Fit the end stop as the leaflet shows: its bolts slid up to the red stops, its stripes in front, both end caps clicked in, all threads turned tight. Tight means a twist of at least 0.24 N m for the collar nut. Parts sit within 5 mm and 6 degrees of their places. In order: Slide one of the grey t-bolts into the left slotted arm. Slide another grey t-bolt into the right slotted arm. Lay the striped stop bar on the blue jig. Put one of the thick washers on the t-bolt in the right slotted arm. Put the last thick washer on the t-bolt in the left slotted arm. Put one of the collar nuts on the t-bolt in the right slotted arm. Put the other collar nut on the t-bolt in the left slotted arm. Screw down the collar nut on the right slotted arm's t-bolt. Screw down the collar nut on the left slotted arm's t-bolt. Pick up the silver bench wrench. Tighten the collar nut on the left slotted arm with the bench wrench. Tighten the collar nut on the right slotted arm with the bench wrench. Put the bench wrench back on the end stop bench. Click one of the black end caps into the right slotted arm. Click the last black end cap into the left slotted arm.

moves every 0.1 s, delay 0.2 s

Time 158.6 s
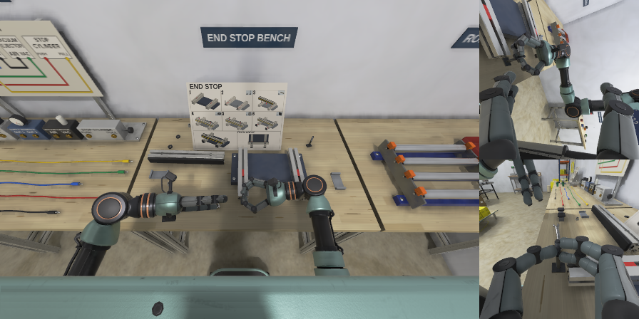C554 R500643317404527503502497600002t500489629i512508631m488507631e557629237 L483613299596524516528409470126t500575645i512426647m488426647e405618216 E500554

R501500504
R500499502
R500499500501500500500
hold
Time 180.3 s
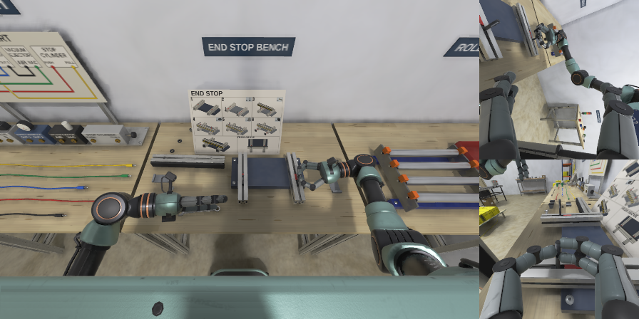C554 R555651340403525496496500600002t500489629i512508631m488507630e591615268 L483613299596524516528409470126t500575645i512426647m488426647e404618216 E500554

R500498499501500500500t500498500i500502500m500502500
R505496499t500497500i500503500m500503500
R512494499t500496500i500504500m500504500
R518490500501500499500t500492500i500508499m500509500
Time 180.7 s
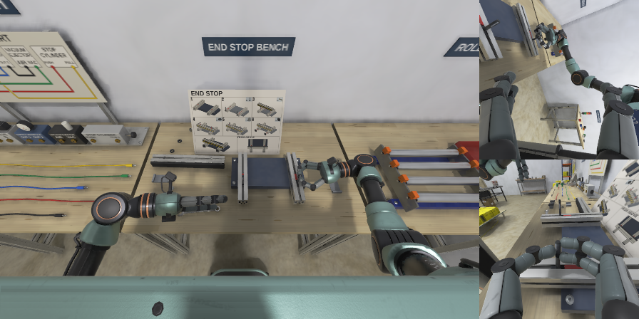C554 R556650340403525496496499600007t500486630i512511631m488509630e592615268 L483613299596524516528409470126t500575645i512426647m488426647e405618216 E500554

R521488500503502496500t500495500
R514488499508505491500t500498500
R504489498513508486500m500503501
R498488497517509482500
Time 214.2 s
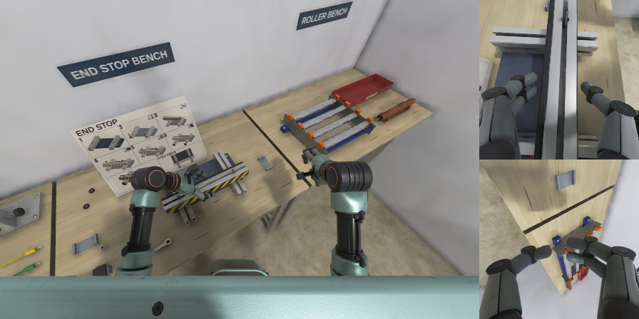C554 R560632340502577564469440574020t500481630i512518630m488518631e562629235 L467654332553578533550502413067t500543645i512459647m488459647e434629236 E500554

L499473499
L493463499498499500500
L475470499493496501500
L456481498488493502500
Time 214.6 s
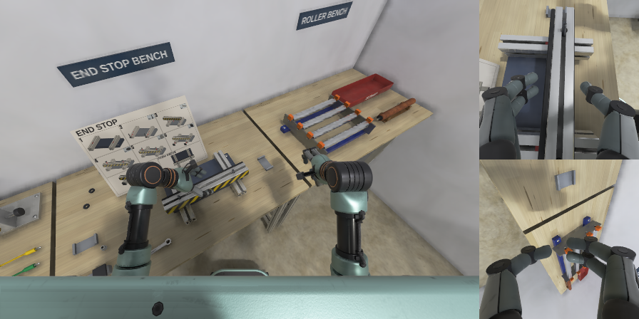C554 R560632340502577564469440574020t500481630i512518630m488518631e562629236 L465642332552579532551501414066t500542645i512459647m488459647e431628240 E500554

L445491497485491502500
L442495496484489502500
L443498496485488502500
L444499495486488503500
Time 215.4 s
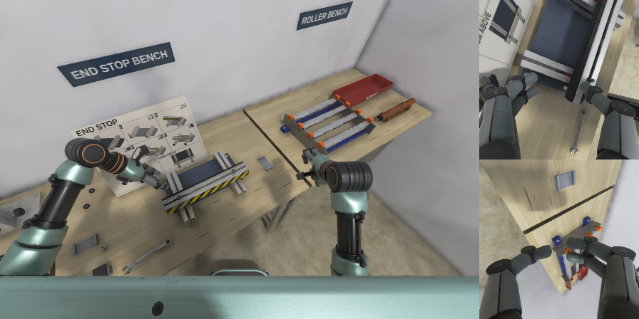C554 R560632340502577564469440574020t500481630i512518630m488518631e562629235 L419640328537592513576478439066t500542645i512459647m488459647e382605245 E500554

L446511491491490508500
L447512491492491508500
L448512491494491508500
L446514491494491508500
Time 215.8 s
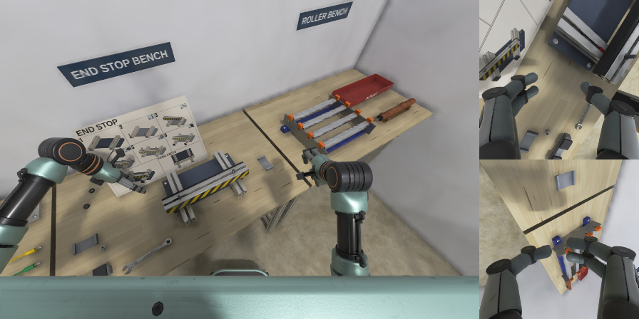C554 R561632340502577564469440574020t500481630i512518630m488518631e563629235 L400645326528596506585479452066t500542645i512459647m488459647e373593243 E500554

L447514492495492508500
L448514494496493508500
L448514494498494508500
L447515495499495508500
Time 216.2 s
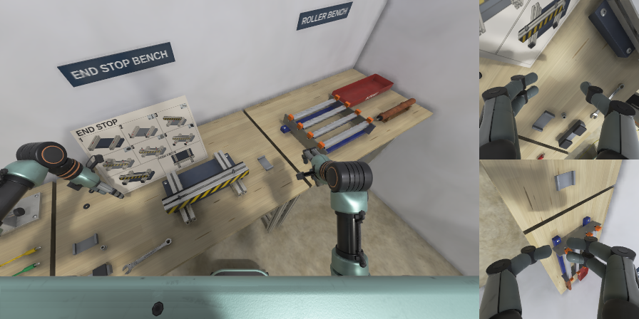C554 R561632340502577564469440574020t500481630i512518630m488518631e563629235 L374652323515599501593486465066t500542645i512459647m488459647e370588243 E500554

L448517495499495508500
L450517496499496508500
L454516497500497507500
L459514498500497506500
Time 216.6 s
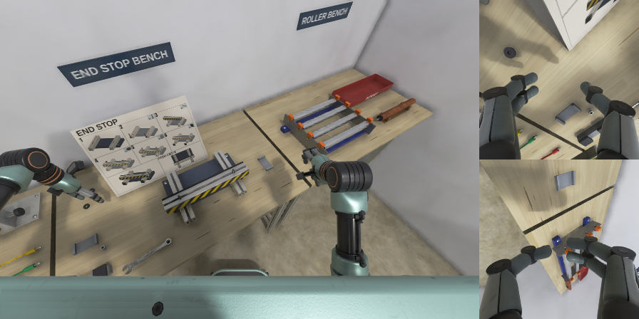C554 R561632340502577564469440574020t500481630i512518630m488518631e563629236 L354659321507600500595494471066t500542645i512459647m488459647e370588245 E500554

L470510498500497505500
L483505499
L493502499
hold
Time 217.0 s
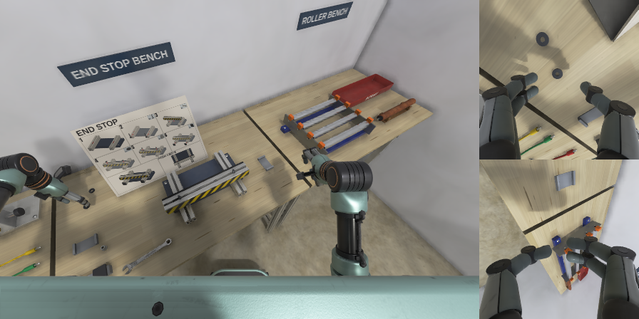C554 R561632340502577564469440574020t500481630i512518630m488518631e563629235 L341664320501600500597499474066t500542645i512459647m488459647e372591248 E500554

hold
L501499499500500501500
hold
hold
L501498499
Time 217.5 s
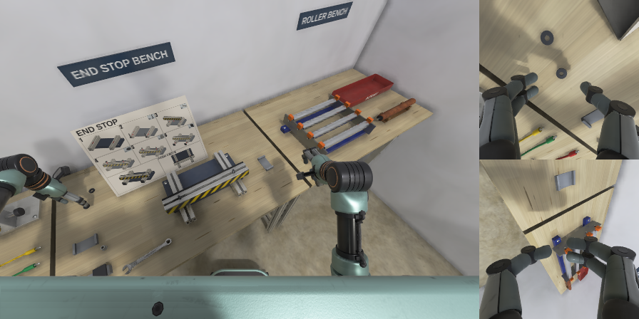C554 R561632340502577564469440574020t500481630i512518630m488518631e563629235 L340664320500600500597500474066t500542645i512459647m488459647e372591249 E500554

hold
hold
L502498499
hold
L501498499
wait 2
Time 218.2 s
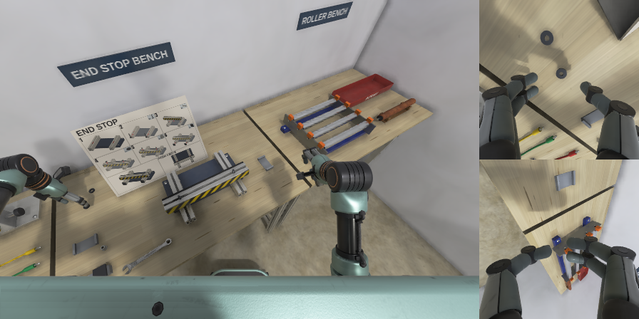C554 R561632340502577564469440574020t500481630i512518630m488518631e563629235 L340664320500600500597500474066t500542645i512459647m488459647e372591249 E500554

Lt500502500i500498500m500498500
Lt500510503i500490502m500490502
Lt500521503i500483502m500483502
Lt500526501i500473500m500473500
Lt500521498
Li500483498m500483498
Lt500509497
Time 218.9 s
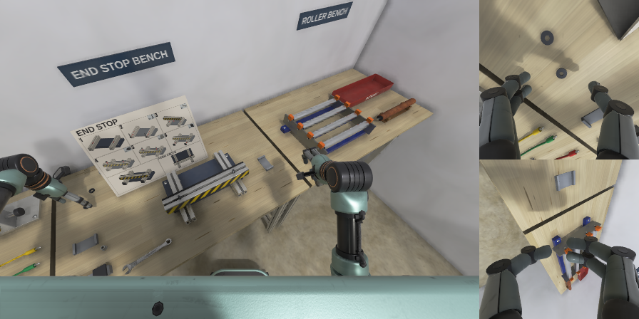C554 R561632340502577564469440574020t500481630i512518630m488518631e563629235 L340664320500600500597500474109t500565648i512438649m488438649e372591249 E500554

hold
Lt500503499
hold
Lt500490501i500508500m500508500
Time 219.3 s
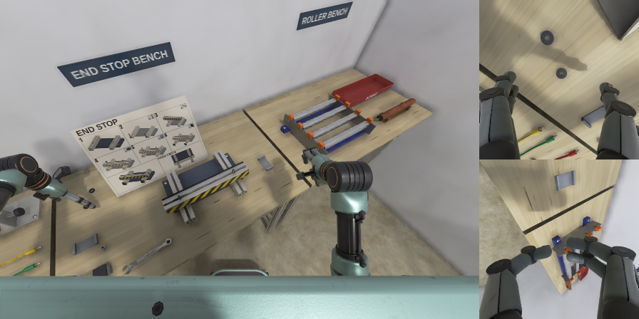C554 R561632340502577564469440574020t500481630i512518630m488518631e563629235 L340664320500600500597500474126t500576645i512426647m488426647e372591249 E500554

L502499499t500487501i500512500m500512500
Lt500488500
L502499500t500491499i500510499m500510499
Lt500494499i500510499m500510499
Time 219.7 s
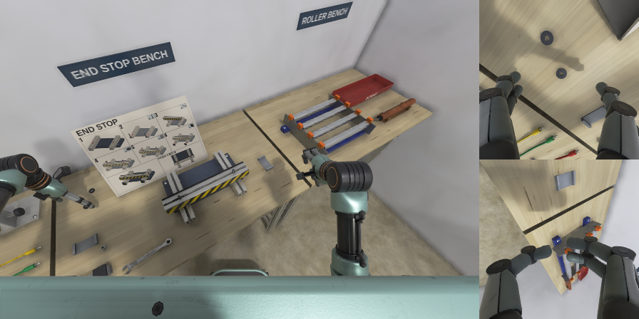C554 R561632340502577564469440574020t500481630i512518630m488518631e563629235 L340664320500600500597500474110t500564646i512437647m488437647e372591249 E500554

L501499499t500494500i500511500m500511500
Lt500494500i500511500m500512500
Lt500493500i500512497m500512497
Lt500493500i500512494m500512494
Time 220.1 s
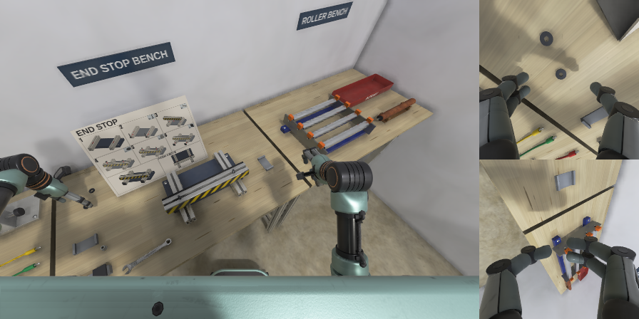C554 R561632340502577564469440574020t500481630i512518630m488518631e563629235 L341664321500600500597500474088t500556646i512450647m488451647e372591249 E500554

Lt500492500i500513488m500513487
Lt500492498i500513486m500512486
Lt500491495i500511490m500511490
Lt500491492i500509495m500509496
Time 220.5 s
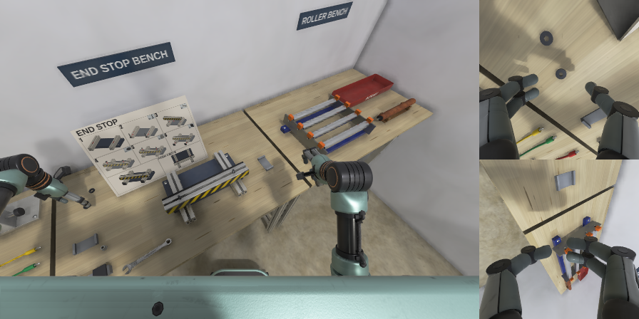C554 R561632340502577564469440574020t500481630i512518630m488518631e563629235 L341664321500600500597500474064t500548645i512466636m488466635e372591249 E500554

Lt500490489i500502499m500503499
Lt500488488i500504499m500503499
Lt500490492
Lt500492496m500502500
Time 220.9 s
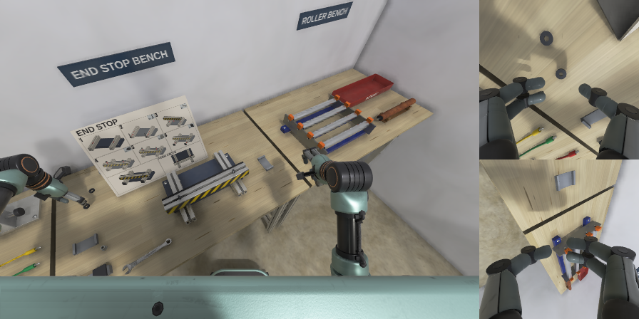C554 R561632340502577564469440574020t500481630i512518630m488518631e563629235 L341664321500600500597500474044t500534634i512473631m488473631e372591249 E500554

Lt500501503m500502500
Lt500500502i500506498m500506498
Lt500500499i500500501m500501500
Lt500492496i500502500m500502500
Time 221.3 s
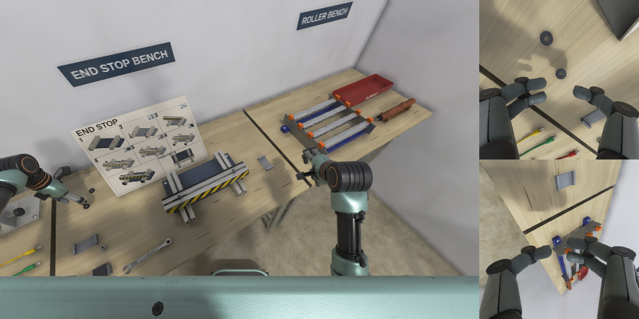C554 R561632340502577564469440574020t500481630i512518630m488518631e563629235 L341664321500600500597500474036t500530632i512477630m488477630e372591249 E500554

Lt500497498i500497501m500497501
hold
hold
L502504499
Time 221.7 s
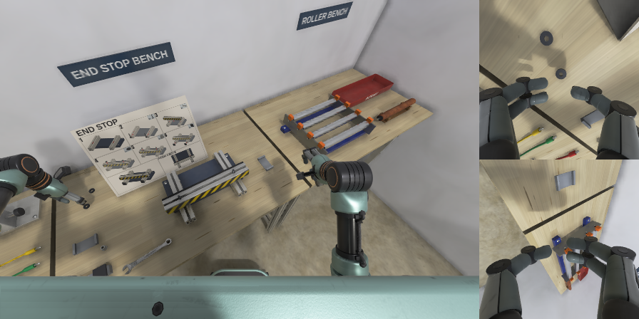C554 R561632340502577564469440574020t500481630i512518630m488518631e563629235 L341664321500600500597500474034t500526630i512475631m488475630e372591249 E500554

L503512499
L503521499
L503527498500499500500
L502524499
L501517499
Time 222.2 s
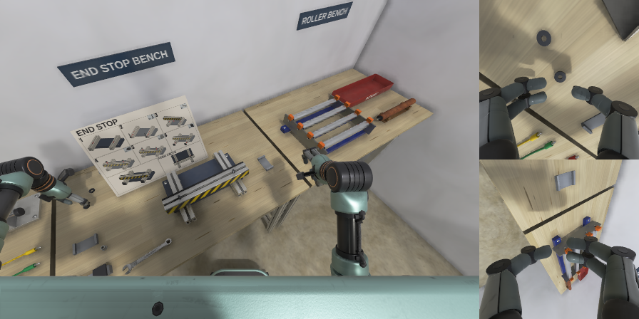C554 R561632340502577564469440574020t500481630i512518630m488518631e563629235 L341672320500600500597500474034t500526630i512475631m488475630e376596251 E500554

L501507499
L502502499501500500500
hold
hold
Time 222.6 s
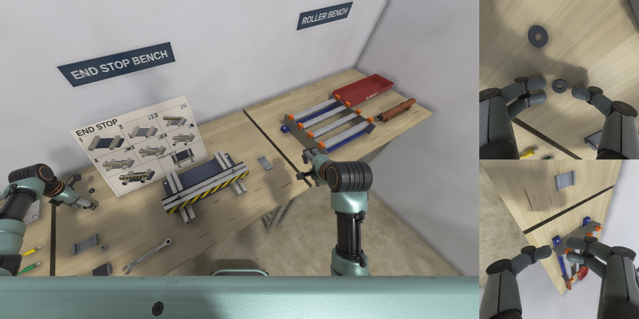C554 R561632340502577564469440574020t500481630i512518630m488518631e563629235 L342677320500600500597500475034t500526630i512475631m488475630e378598252 E500554

hold
L500500499
L500501498
L501503498
L501503499
